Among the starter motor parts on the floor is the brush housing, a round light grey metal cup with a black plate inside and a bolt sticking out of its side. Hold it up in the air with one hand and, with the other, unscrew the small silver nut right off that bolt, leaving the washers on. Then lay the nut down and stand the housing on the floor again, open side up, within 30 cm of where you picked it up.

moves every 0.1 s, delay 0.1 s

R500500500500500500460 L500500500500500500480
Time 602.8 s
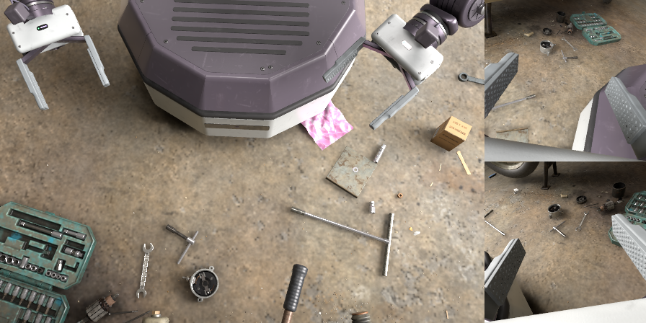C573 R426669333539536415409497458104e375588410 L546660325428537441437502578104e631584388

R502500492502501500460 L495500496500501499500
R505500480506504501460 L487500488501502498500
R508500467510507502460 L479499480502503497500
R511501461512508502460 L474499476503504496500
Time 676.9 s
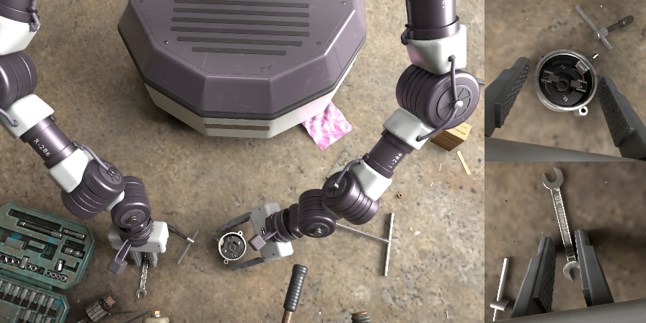C573 R448738263497591458400501508023e407639326 L493734272427565479472500596080e580653327

hold
L500499500500500500460
L500499500500500500460
L500499500500500500460
L500499500500500500460
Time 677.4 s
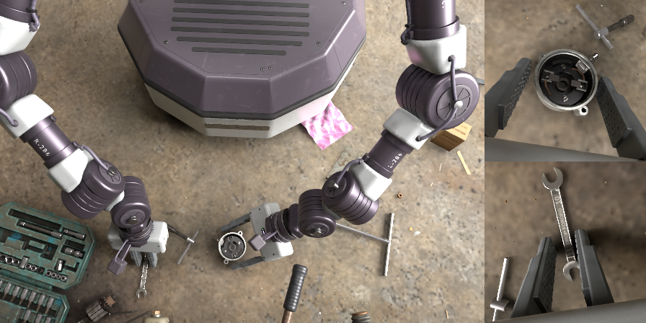C573 R448738263497591458400501508023e407639326 L493734272427565479472500596071e580653327

L500499500499500500460
L500499500499500500490
L500499500500500500490
L500499500500500500490
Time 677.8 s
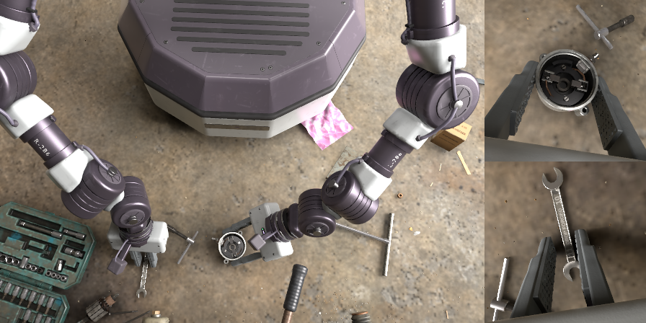C573 R448738263497591458400501508024e407639326 L493734272427565478472501596059e580653327

hold
hold
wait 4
R498488501500500500497 L500496500
R498474501500501499500 L500493500
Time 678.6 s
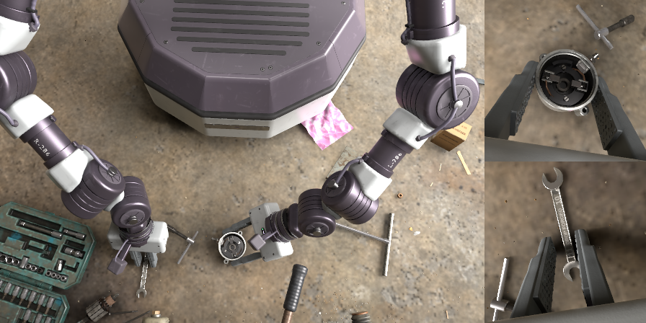C573 R448738263497591458400501508024e407639326 L493734272427565478472500596059e580653327

R502465503502504495500 L500490500
R505468507506507491500 L500490500
R507475509508509488500 L500488500
R508481510509510487500 L500488500
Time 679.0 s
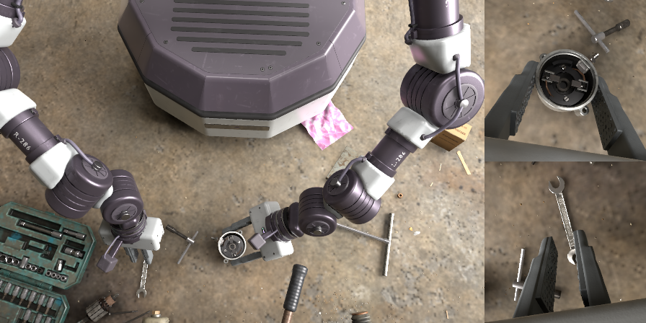C573 R448727265501592462401507513021e401635327 L493731272427565478472501596059e582652327

R508486510510510486500 L500487501500500501500
R508487510510510486500 L500487501
R508488510510511486500 L500486501
R508488510509511487500 L500485501500500501500
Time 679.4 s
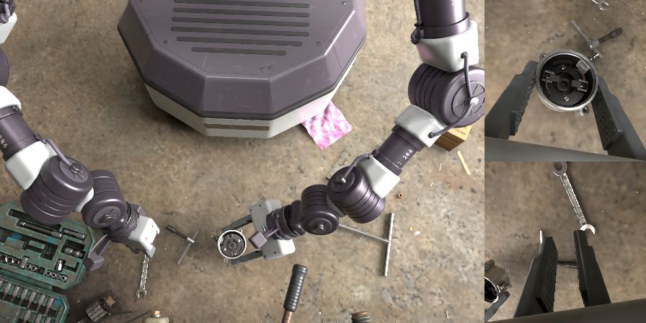C573 R451720269515595473407523529021e398632327 L493726272427564478472500596059e585650326

R508488510509510487500 L500484501501500502500
R509487510509510486500 L499484502501499502500
R509487509509510486500 L498484503501499502500
R508487509509510486500 L499484505501499503500
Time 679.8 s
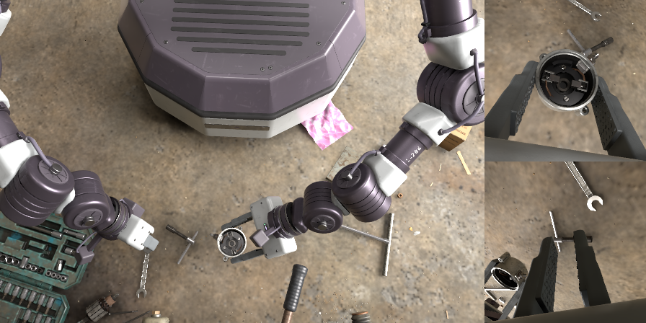C573 R455716273530594482418535546021e395632329 L492720272426563478471499596059e588649326

R508486509509510486500 L499483505
R509486509509510487500 L499484505501500503500
R509486509509510487500 L499483505501499504500
R509486508509510486500 L499484505501499504500
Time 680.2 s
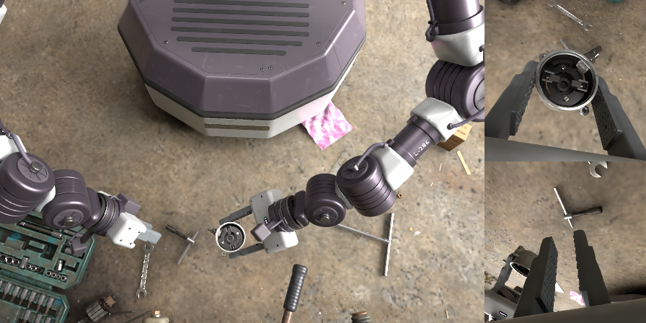C573 R458710277545588489434542562021e392632332 L492713274424561478470497595059e591648328

R508486508509510486500 L498483506501499504500
R508486508509510486500 L499484505501499504500
R508485508509510486500 L499484505501499504500
R508485508509510486500 L498484505501499504500
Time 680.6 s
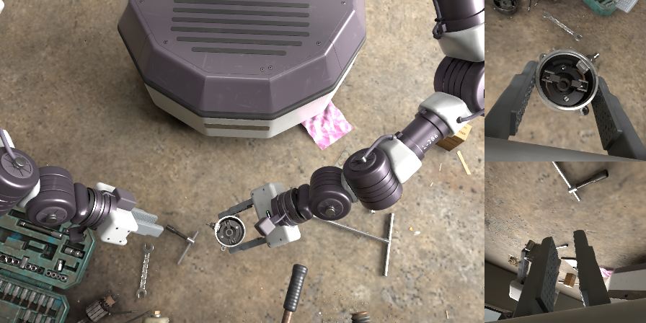C573 R462705280560579492453544577021e390633336 L492707277421557478469493595059e595647329

R508485508509511487500 L498485505501499503500
R508485507509511487500 L499486505501499503500
R508485507508510486500 L499486504501500503500
R507484507508510486500 L499487504501500503500
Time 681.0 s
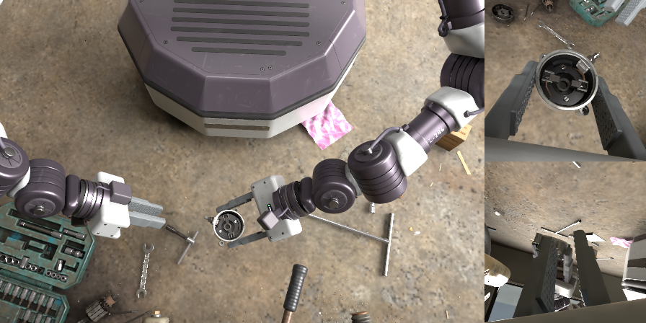C573 R465699283573568491474540588021e387635342 L491701279419554478468490594059e597646331

R506484507509510486500 L499488504501499503500
R507484506509510486500 L500489504
R507485507509510486500 L500489503500499502500
R507484506509511486500 L499489503500500503500
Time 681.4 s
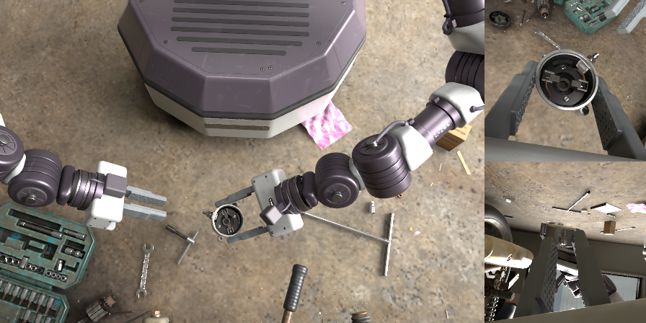C573 R468692286584553487494532595021e385638350 L490697280417551478467488594059e599646332

R507484506509511486500 L499490503
R507485506508510486500 L499491503501499502500
R507485505508510487500 L500492502
R510486504508509487500 L500493502500500502500
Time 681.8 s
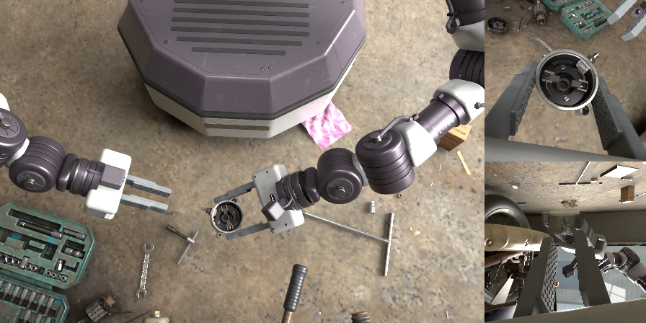C573 R471686288590538480514518597021e383642358 L490693281416549477467486593059e601645333

R516491500507508489500 L500494502500500502500
R522497497505506492500 L500495502
R522501496 L500495501
R518502496 L499495501500500501500
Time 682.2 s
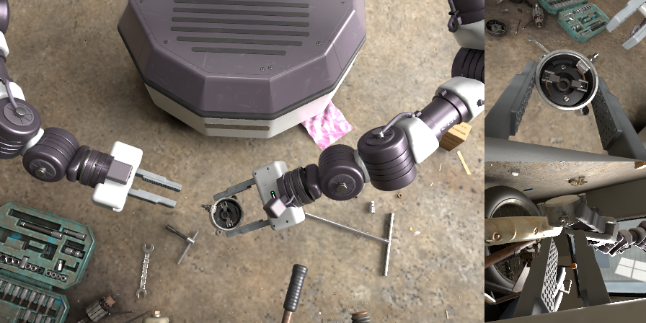C573 R477683288592527473527505596021e386648364 L490691282415547477467485593059e602645333

R510502497
R504501499 L500498501
hold
hold
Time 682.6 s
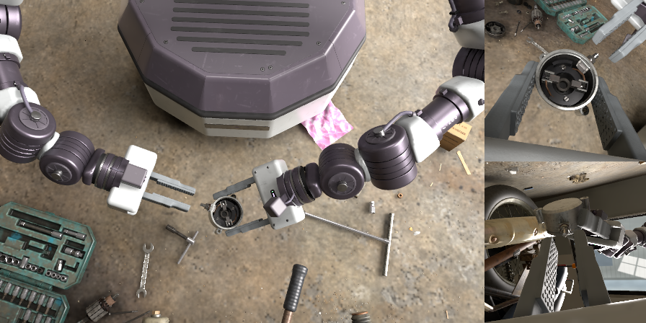C573 R482684287592526472528504596021e390651362 L490689282415547477467485593059e602645333

hold
R506501498
R512502497
R516503496
R515503496500501500500
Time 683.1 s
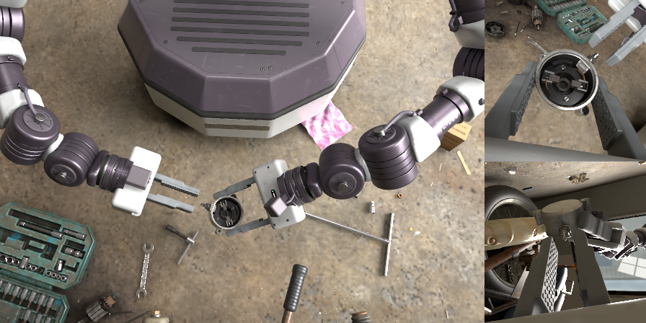C573 R484684286593526472527504596021e391652361 L490689282415547477467485593059e602645333

R512502496
R508501497
R504500498
R502500500
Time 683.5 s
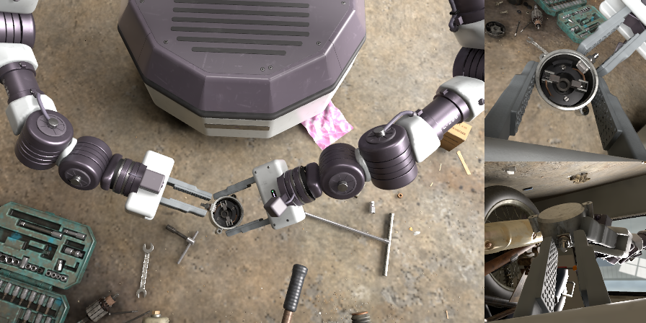C573 R489685285592526472528504596021e395654359 L490689282415547477467485593059e602645333

hold
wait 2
R500499500500500500480
hold
hold
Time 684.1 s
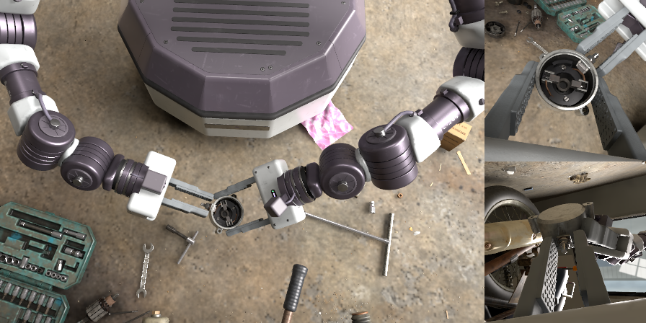C573 R490686285592526472528504596020e395654359 L490689282415547477467485593059e602645333

hold
hold
hold
hold
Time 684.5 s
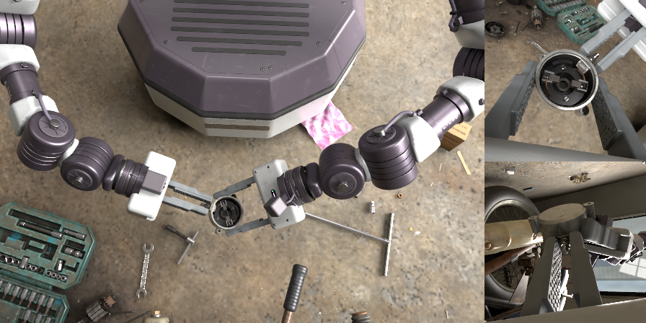C573 R490686285592526472528504596011e395654359 L490689282414547478467485593059e602645333

hold
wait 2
R500499501493498502500
R499499501484495505500
R499499501470491509500
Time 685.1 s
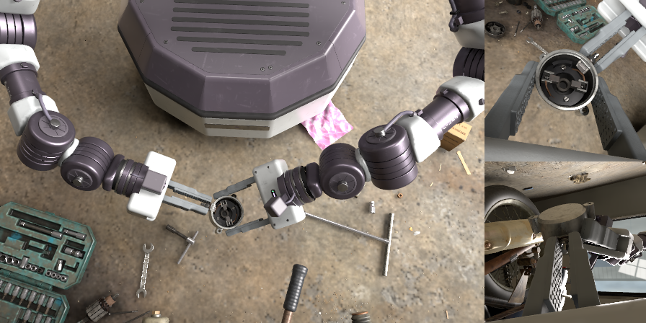C573 R490686285592526471528508596011e395654359 L490689282414547478467485593059e602645333

R500499501459488513500
R500500501453487515500
R500499501451486515500
R499499501451486515500
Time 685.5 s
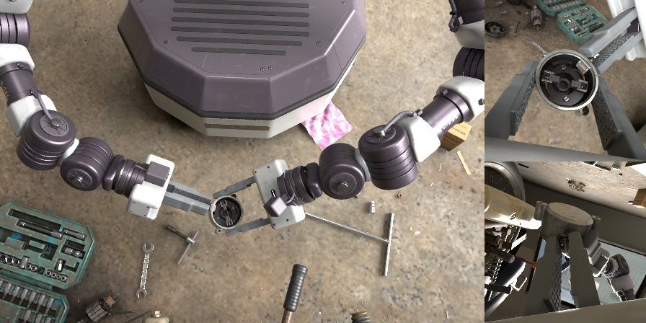C573 R490686285592526472508558581011e393651358 L490689282414547478467485593059e602645333

R500499501451486515500
R500499501451486515500
R500499501451486515500
R500499500452486515500
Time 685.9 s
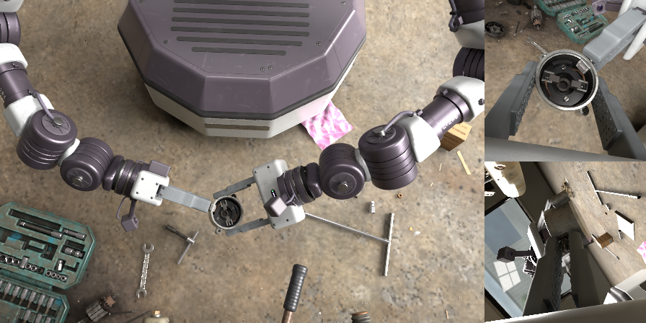C573 R489686285592526472481595524011e390648356 L490689282414547478467485593059e602645333

R500499501451486515500
R499499501451486515500
R499499501451487515500
R500499501452487515500
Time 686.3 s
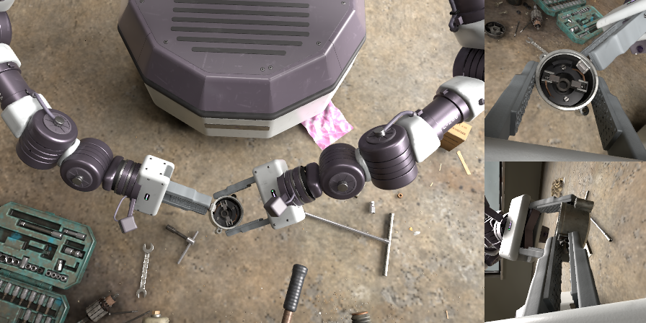C573 R489686285592526472463581454011e388645353 L490689282414547478467485593059e602645333

R500499501452486515500
R500499501452486515500
R500499501454487514500
R500499501471491509500
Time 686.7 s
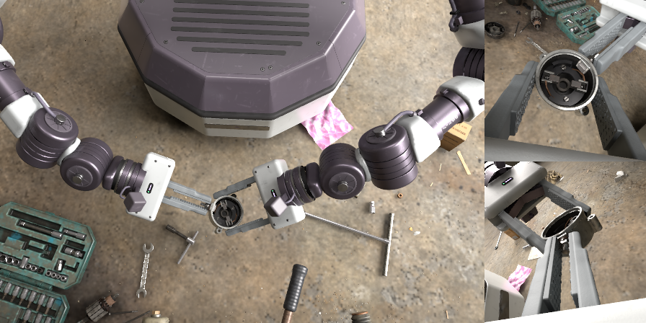C573 R489686285592526472466523409011e386642351 L490689282414546478467485593059e602645333

R500499501489496503500
hold
hold
R500499500500500500510
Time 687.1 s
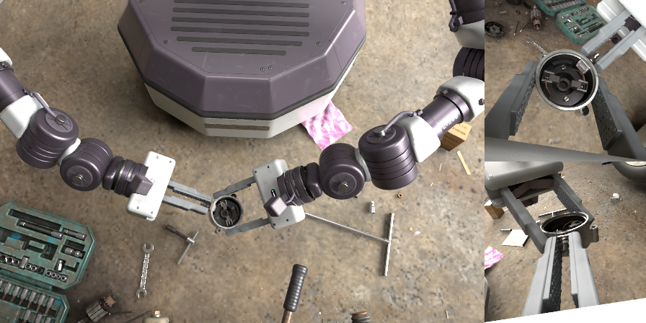C573 R489686285592526472472496404011e386641350 L490689283414547478467485593059e602645333

R500499500500500500508
hold
hold
R500499500502501500500
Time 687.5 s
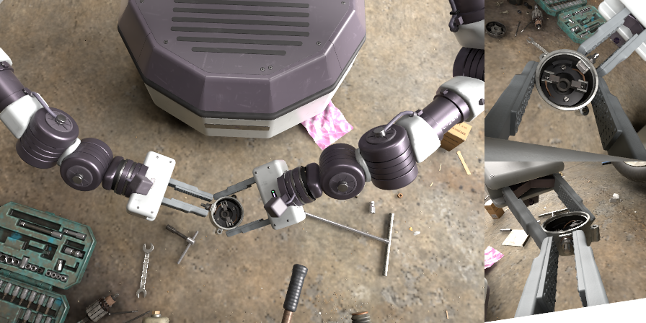C573 R489686285592526472472495404019e386641350 L490689282415547477467485593059e602645333

R500500500508502498500
R500500500516504495500
R500499500530509490500
R501499501543512487500
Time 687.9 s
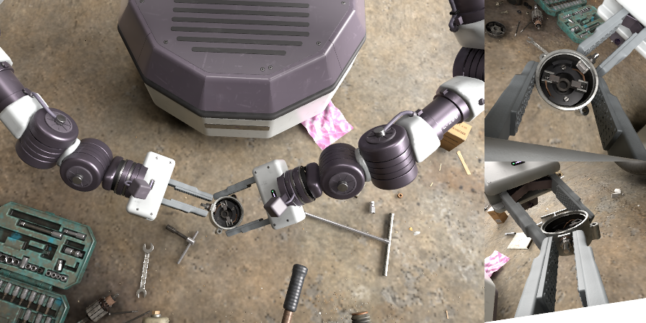C573 R489686285592526472470507405019e386641351 L490689282415547477467485593059e602645333

R501499501548514485500
R501499500550514485500
R500500500551514484500e503505503
R500499499550514484500
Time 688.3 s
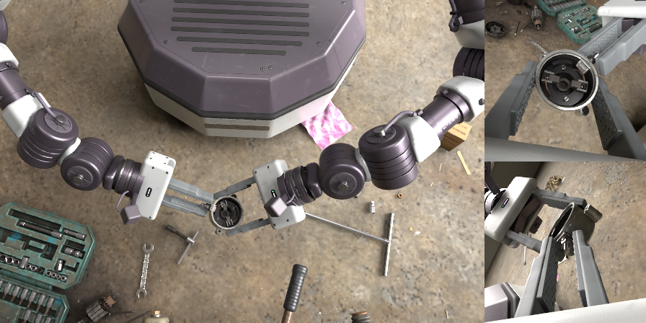C573 R490686285592526472462568438019e388644353 L490689282415547477467485593059e602645333

R500499501550514485500
R500499501551514485500
R500499500550514485500
R500500500550514485500
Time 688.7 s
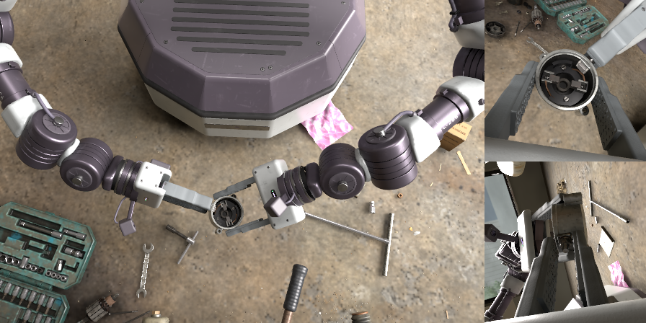C573 R489686285593526472475597507019e389647355 L490689282415547477467485593059e602645333

R500499500550514485500 L500499500
R500499500551515484500
R500499500550515485500
R500500500551514484500
